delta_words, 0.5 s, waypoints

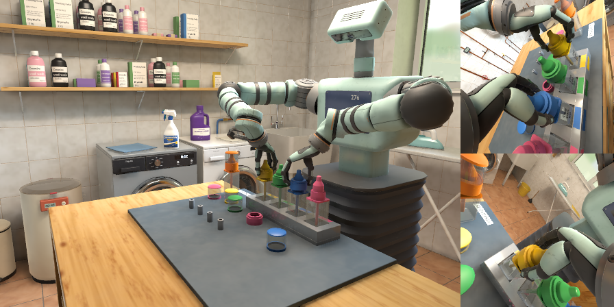R 118 275 1091, 0 100 0, 72 0 70, 46, tips 13 8 105, 18 66 106, 3 67 106. L 202 273 955, 0 100 0, 99 0 -15, 46, tips 13 -8 105, 18 -67 106, 3 -66 106. Base. Camera 1284, 0 19 98, 100 0 0

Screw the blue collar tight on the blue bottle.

R right 1 cw 41 close 16t502523496i499487497m500493498 L right 2 down 2 near 1 tipnear 1 cw 38 close 16t501478496i499512498m500506498 B500500500
